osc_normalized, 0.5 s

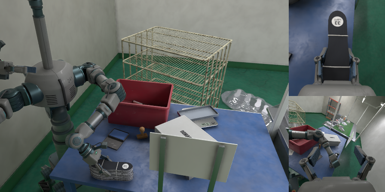R 297 -166 1284, 63 76 -16, 74 -53 41, 96. L 576 -42 817, 52 40 -76, 61 -79 0, 53. Base. Camera 1185 -420 1662, -60 60 -53, 71 70 0

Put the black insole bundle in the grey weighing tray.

[0.000, 0.000, 0.000, 0.000, 0.000, 0.000, -1.00, 0.001, -0.001, 0.031, 0.000, 0.000, 0.000, 0.33, 0.000, 0.000, 0.000]
